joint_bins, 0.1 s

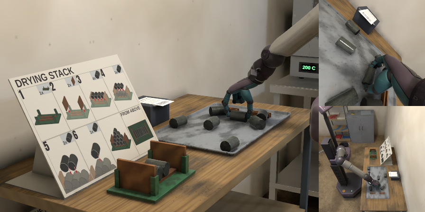R joints 73 69 43 82 -38 14 -29, 533 -382 31, 0 -9 -100, 100 -1 1, 53, tips 15 11 124, 23 79 126, 6 80 125, -10 40 66, -21 39 59. Torso joints 761. Base. Camera -153 1231 502, 51 -82 -25, -85 -53 -1

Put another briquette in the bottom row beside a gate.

129 125 130 129 129 130 128 95 128 133 127 128 126 128 128 127 127 128 127 127 129 128 127 128 128 128 128
